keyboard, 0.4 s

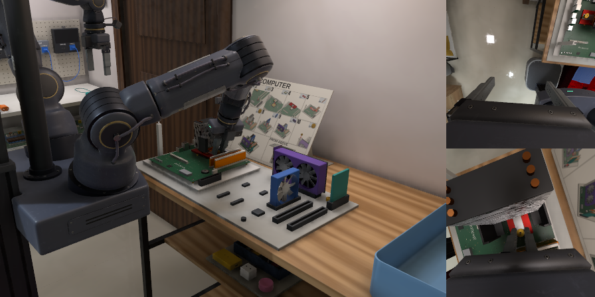R -16 491 1322, -23 93 29, 88 7 48, 15. L -424 242 1452, 0 100 0, 67 0 -74, 110. Base. Camera 1315, 0 34 94, 100 0 0

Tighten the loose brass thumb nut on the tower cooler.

R> k12 e44 j13 x15
